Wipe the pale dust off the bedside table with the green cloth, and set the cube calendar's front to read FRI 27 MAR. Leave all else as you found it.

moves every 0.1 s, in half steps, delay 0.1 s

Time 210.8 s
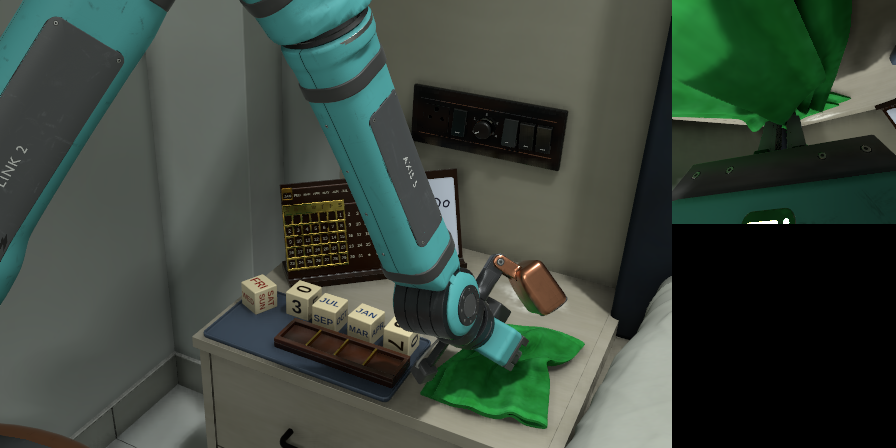C528 R571671488555568549434500575008

R577502616506500494500
R579504619506500492500
R580504617
R579504615
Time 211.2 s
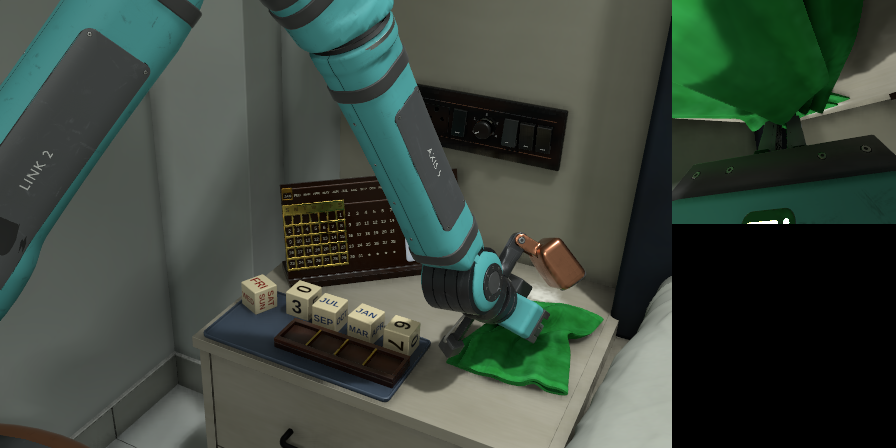C528 R582671504557565551434500575008

R575504610
R568504606
R554504599
R541504592
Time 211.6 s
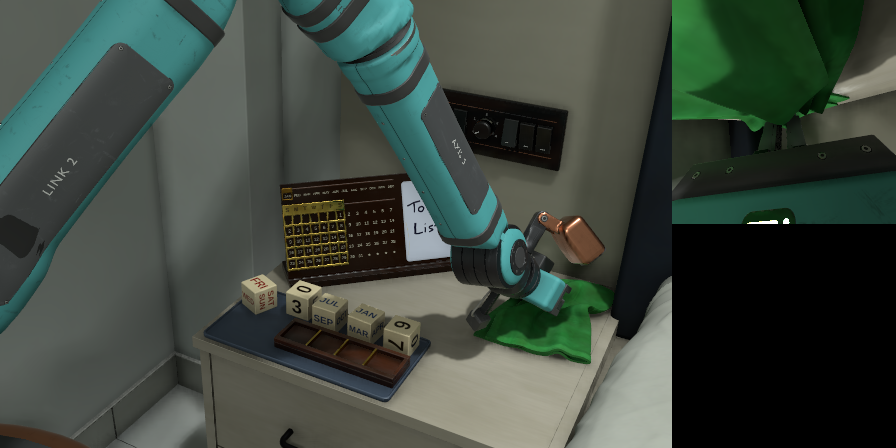C528 R592671520557564551434500575008

R517504584
R494504576
R469504563
R452504552
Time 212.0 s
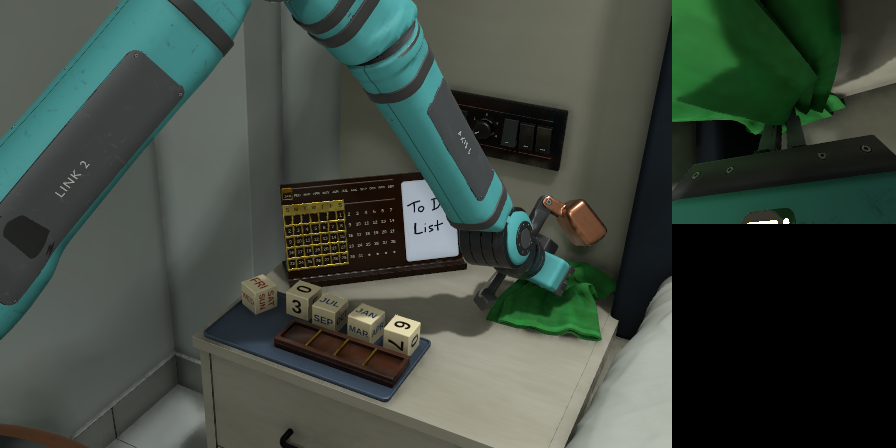C528 R593671533558564551434500575008

R438504531
R430504513
R429504485
R433504460
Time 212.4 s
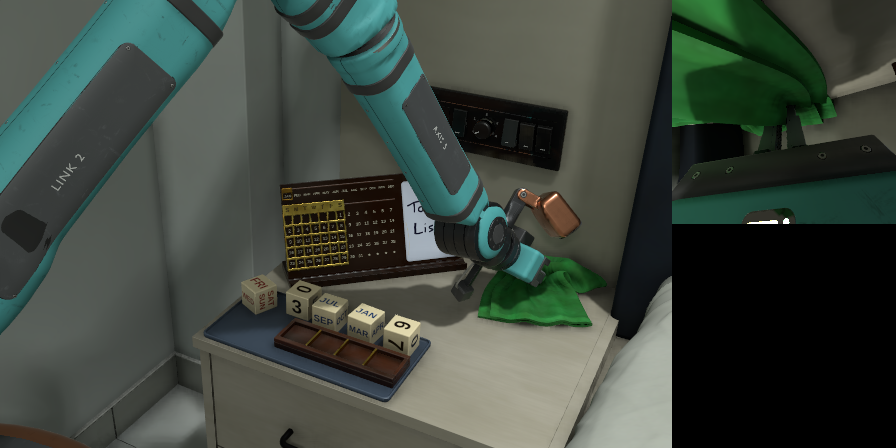C528 R585671536558563551434500575008

R442504435
R453504418
R480504414
R509504423
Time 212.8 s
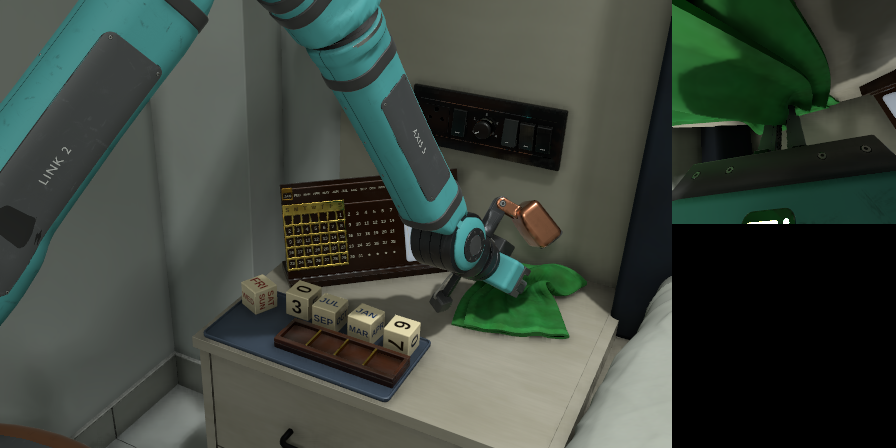C528 R577671524558563552433500575008

R537504452
R556504484
R561504526
R560504557
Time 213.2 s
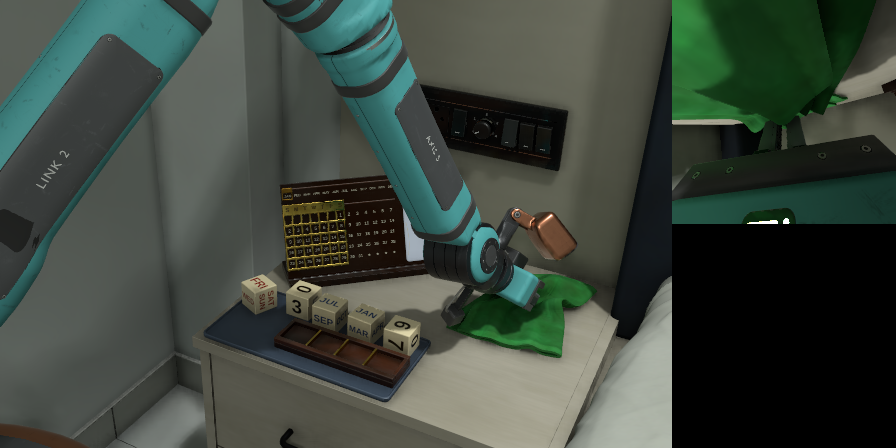C528 R584671521557564551433500575008

R546504575
R529504577
R500504555
R475504521
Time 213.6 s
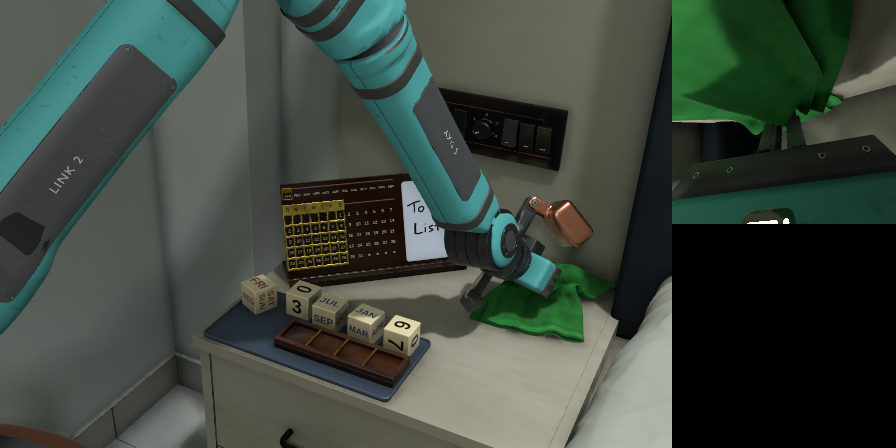C528 R590671531558564551434500575008

R456504476
R447504442
R446504410
R447504390
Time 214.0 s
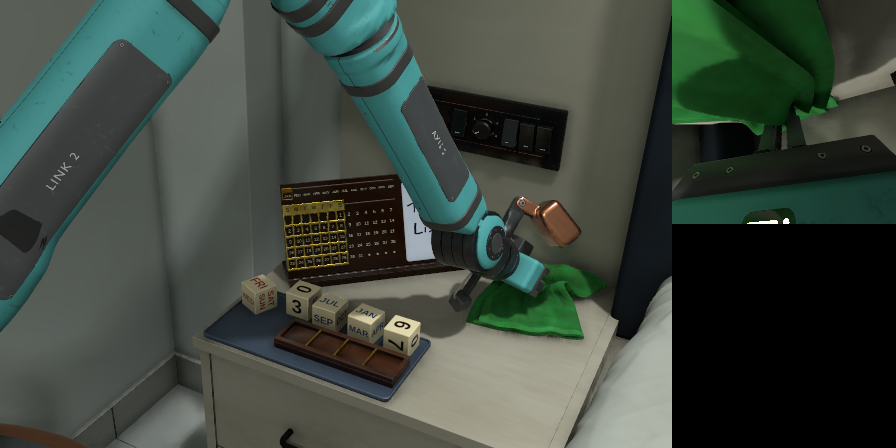C528 R584671526558563551434500575008

R450504373
R450504364
R449502357495502504500
R446500355494502508500
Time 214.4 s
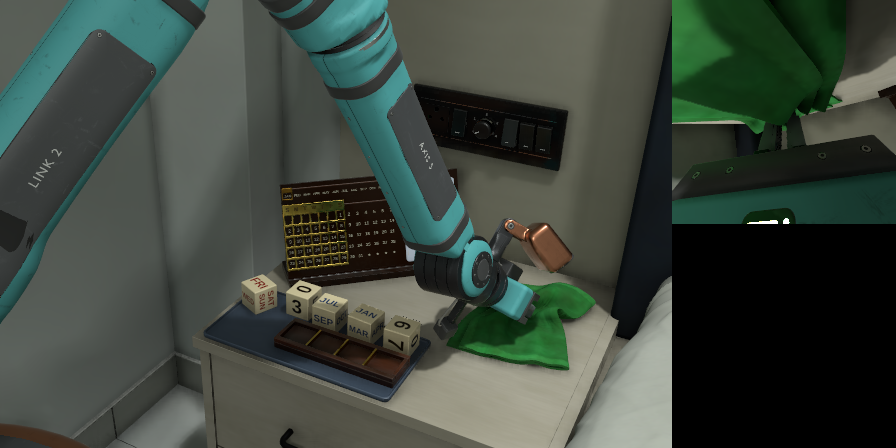C528 R576671506558563552433500575008

R445500357491502509500
R444498363491500509500
R452498386492500507500
R461496411494500506500
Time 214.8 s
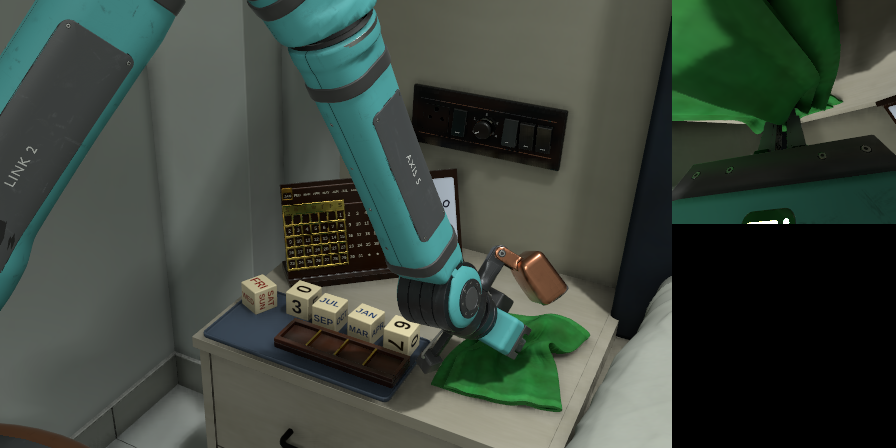C528 R568671486555567549434500575008

R475498446
hold
hold
hold
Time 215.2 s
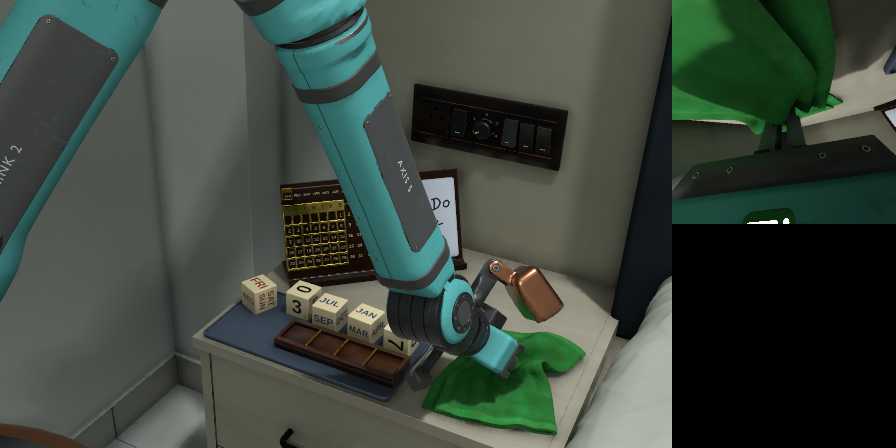C528 R565671479554569548434500575008

hold
R499496497499500502540
R499498497499500502540
R498496499499500502540
R500498500498500499529
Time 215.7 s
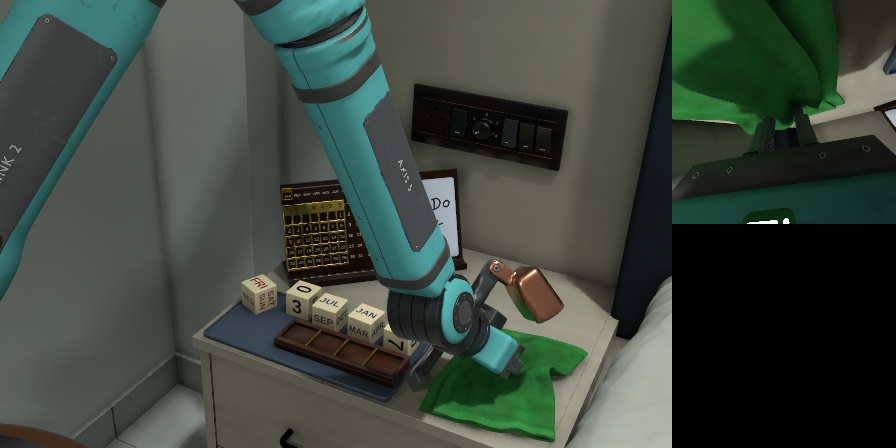C528 R565671479554569548434499575047

hold
hold
hold
hold
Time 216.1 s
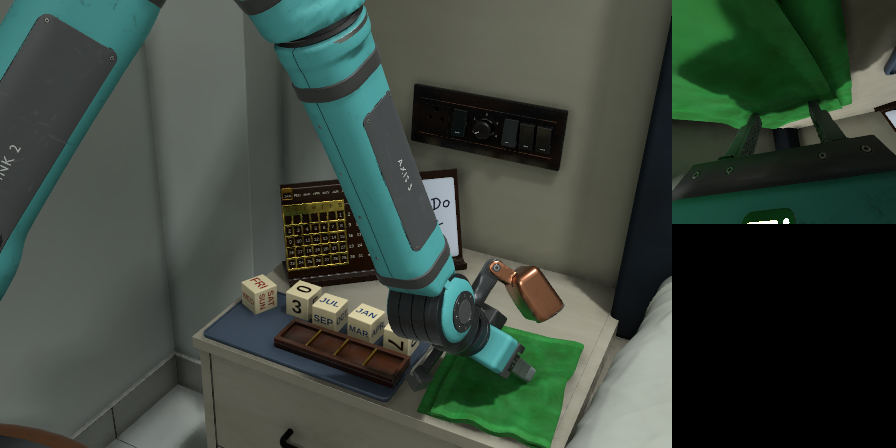C528 R565671479554569548434500575066

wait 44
R497466501498500499500
R492438502489496499497
R480430508467484494500
R465444511441468491500
R456466515427458493500
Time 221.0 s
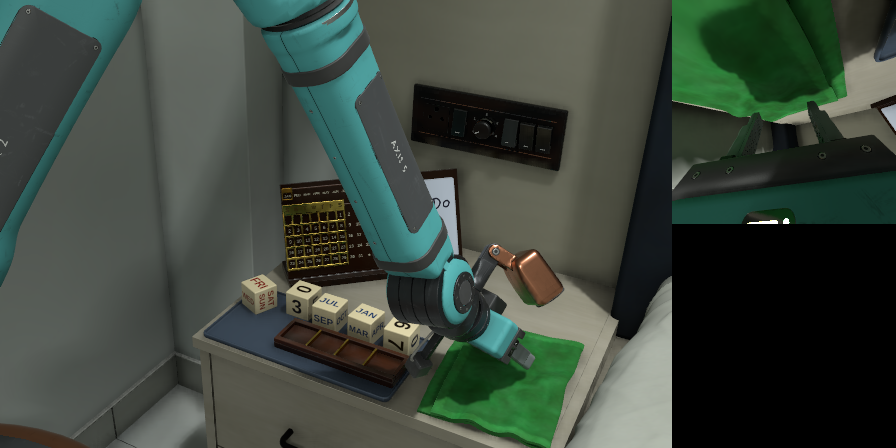C528 R563663480553574542429511570063

R453480516424454498500
R462488512440462502500
R470492509457470504500
R478494507470478505500
